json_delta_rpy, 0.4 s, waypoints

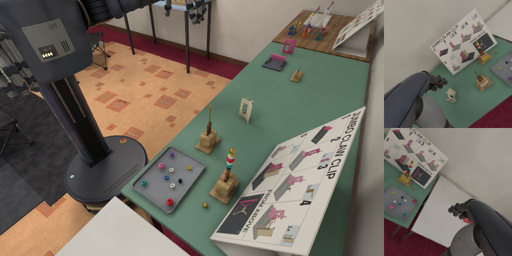R 472 -177 388, 0 0 -100, 100 0 0, 96, tips 15 -12 123, 21 106 124, 4 106 125, -13 107 122, -28 104 102. L 478 277 393, 0 0 -100, -100 0 0, 96, tips 15 12 123, 21 -106 124, 4 -106 125, -13 -107 122, -28 -104 102. Base. Camera 947 -224 584, -46 54 -70, 77 64 -1

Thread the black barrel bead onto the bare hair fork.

{"right": {"position": {"x": 3.9, "y": -4.6, "z": -2.0}, "rotation": {"roll": 0.1, "pitch": 0.2, "yaw": 0.0}}, "left": {"position": {"x": 5.4, "y": -3.3, "z": -2.0}, "rotation": {"roll": 0.1, "pitch": 0.3, "yaw": 0.0}}, "base": {"forward": 58.4, "left": -4.5, "turn_left": -9.0}}
